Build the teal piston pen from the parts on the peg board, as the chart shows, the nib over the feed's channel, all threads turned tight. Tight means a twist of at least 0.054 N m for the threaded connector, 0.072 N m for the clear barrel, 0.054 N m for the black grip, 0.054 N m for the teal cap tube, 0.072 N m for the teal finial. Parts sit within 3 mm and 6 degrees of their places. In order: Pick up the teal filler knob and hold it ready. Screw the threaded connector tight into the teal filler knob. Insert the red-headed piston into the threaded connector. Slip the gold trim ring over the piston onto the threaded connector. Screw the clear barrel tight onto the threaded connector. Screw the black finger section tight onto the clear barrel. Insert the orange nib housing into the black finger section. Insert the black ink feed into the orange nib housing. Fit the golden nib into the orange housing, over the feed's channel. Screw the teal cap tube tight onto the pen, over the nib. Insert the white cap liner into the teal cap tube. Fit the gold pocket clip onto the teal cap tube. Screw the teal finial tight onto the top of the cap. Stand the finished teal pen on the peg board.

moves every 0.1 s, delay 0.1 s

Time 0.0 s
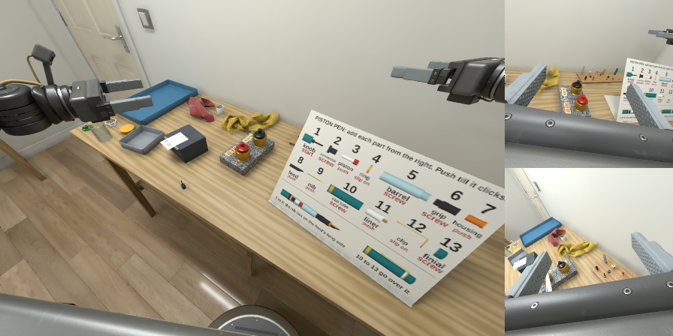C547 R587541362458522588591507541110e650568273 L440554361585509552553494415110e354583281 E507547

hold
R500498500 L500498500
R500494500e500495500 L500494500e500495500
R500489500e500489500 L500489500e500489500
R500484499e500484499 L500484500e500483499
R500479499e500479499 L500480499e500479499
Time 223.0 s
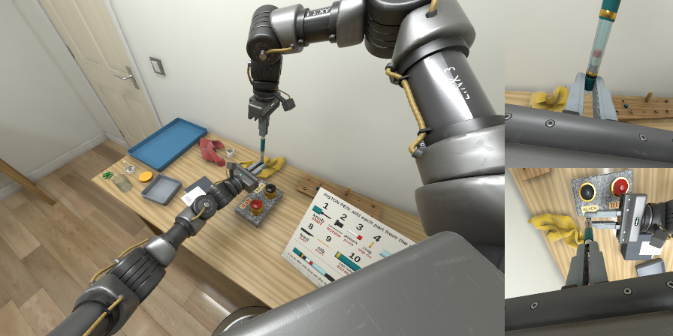C548 R511602381500600501444501417004e560515346 L513640384570500571571500430012e435624279 E480548

R500491500500507500500
R500495500500507500500
R500499500500506500500
R500501500500504500500
hold
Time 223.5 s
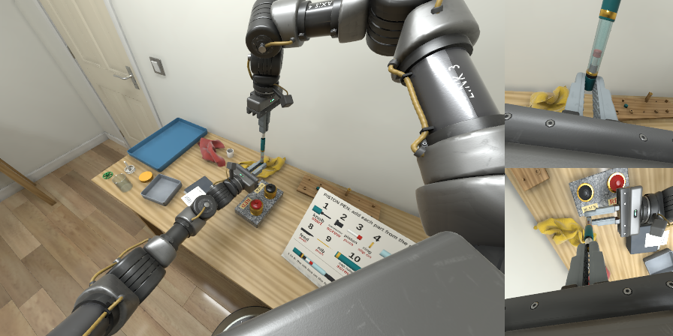C548 R511600382500600501435501424004e560515346 L513640384570500571571500430012e435624279 E480548

hold
hold
R500502499500496500500
R500504499501492500500
R500504500501491500500
R500503500500491500500
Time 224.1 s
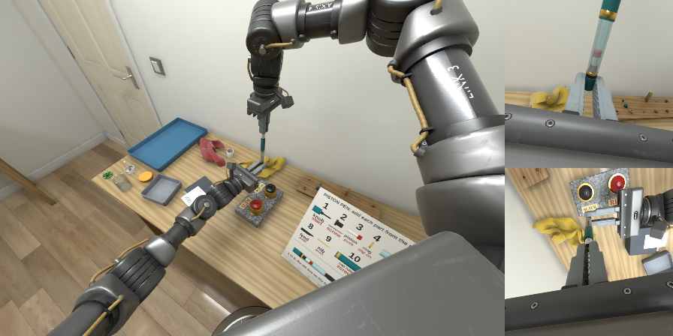C548 R511601381500600501439501421004e560515346 L513640384570500571571500430012e435624279 E480548

R500503500500491500500
R500502500500491500500
R500501500500494500500
hold
hold
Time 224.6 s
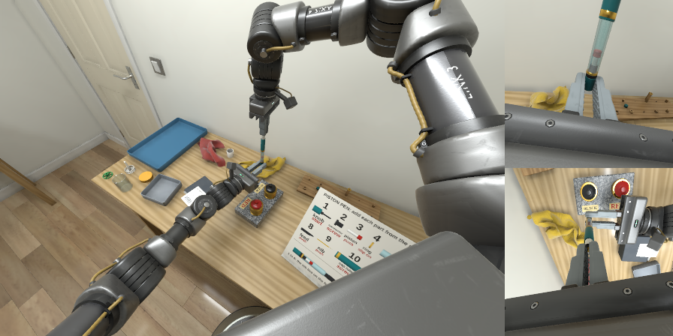C548 R511602382500600501452501413004e560516346 L513640384570500571571500430012e435624279 E480548

R500503499
R500507499
R500509500
R500509500
R500508500
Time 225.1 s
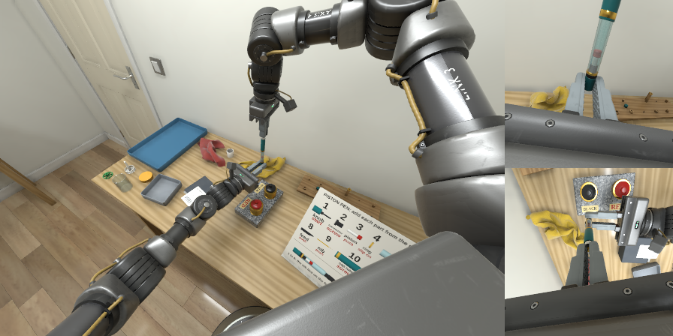C548 R511605382500600501452501413004e560518347 L513640384570500571571500430012e435624279 E480548

R500508500e499502501
R500508500
R500508499
R500507499
hold
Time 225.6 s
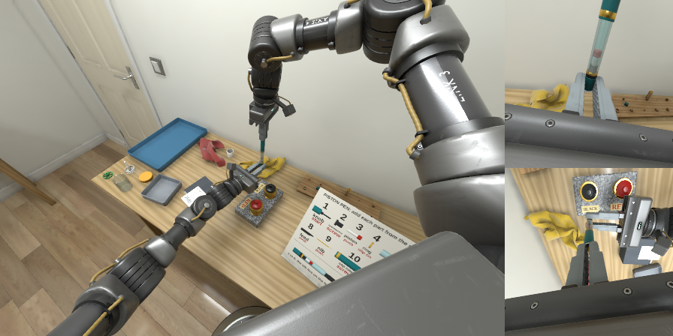C548 R511608382500600502451502413004e560519348 L512642383570502571571500430012e435624279 E480548

hold
R501501499
R501497498
R501496498
R500496499
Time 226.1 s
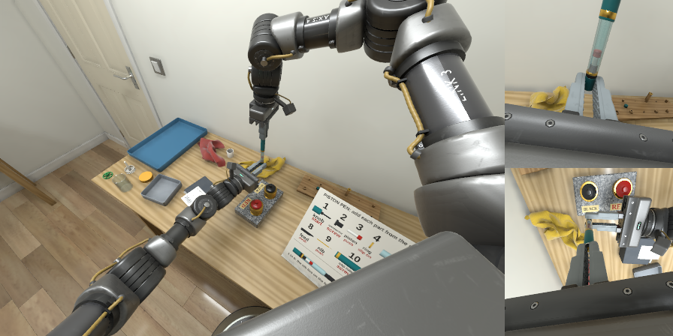C548 R511606382500600502451502413004e560518347 L513640384570500571571500430012e435624279 E480548

hold
hold
hold
R500499500500500500512
hold
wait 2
